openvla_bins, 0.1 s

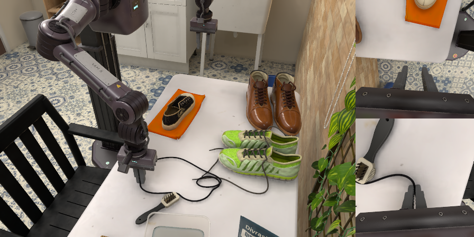R -119 194 955, 3 78 63, -98 -10 17, 4. L 114 -324 1330, 2 77 63, -95 -18 26, 30. Camera 775, -2 -78 -63

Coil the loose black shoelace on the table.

135 125 131 129 158 153 0 128 128 128 128 128 128 69
